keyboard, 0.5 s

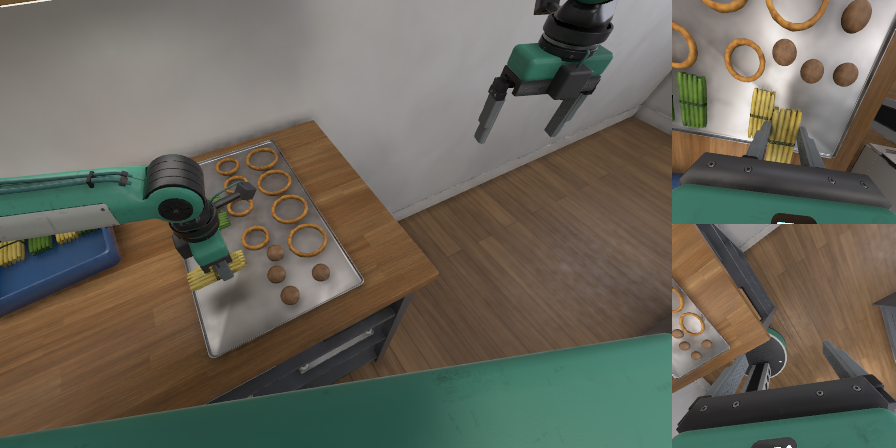R 287 290 404, 0 100 0, 99 0 14, 110. L -217 507 287, 0 100 0, 50 0 -86, 38. Base. Camera 586, 0 80 60, 100 0 0

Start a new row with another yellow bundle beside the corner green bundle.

L> a75 r14 w20 q19 x1
